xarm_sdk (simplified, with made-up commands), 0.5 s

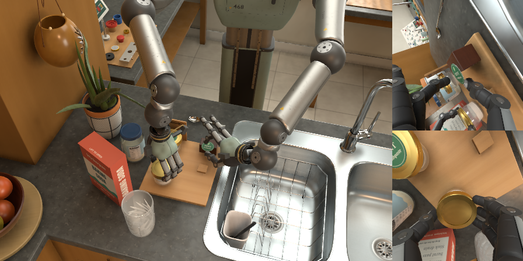R 673 -243 78, 2 -1 -100, 64 77 0, 66, tips 0 -43 145, 23 34 146, 0 40 147, -23 33 146. L 567 -111 63, -47 -72 -51, 59 17 -79, 23, tips 0 20 145, 23 -99 133, 0 -21 146, -23 -102 129. Base. Camera 1390 -50 1062, -67 -8 -74, -13 99 0
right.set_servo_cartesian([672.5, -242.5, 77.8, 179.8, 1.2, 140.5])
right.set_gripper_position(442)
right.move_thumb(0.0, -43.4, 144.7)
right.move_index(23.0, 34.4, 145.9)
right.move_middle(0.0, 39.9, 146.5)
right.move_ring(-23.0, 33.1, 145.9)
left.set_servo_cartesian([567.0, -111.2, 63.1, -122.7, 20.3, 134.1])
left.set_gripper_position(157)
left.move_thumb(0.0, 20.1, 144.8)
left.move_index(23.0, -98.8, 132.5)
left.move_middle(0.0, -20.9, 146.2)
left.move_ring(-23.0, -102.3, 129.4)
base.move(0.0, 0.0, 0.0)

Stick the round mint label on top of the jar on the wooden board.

right.set_servo_cartesian([672.1, -242.4, 73.9, 180.1, 1.1, 140.6])
right.set_gripper_position(342)
right.move_thumb(0.0, -16.2, 139.3)
right.move_index(23.0, 24.3, 144.0)
right.move_middle(0.0, 20.4, 143.5)
right.move_ring(-23.0, 23.8, 143.9)
left.set_servo_cartesian([567.7, -111.1, 63.0, -122.7, 20.2, 134.1])
left.set_gripper_position(53)
left.move_thumb(0.0, 11.1, 144.8)
left.move_index(23.0, -102.5, 128.9)
left.move_middle(0.0, -13.5, 146.2)
left.move_ring(-23.0, -102.2, 129.1)
base.move(-0.1, -0.1, 0.0)
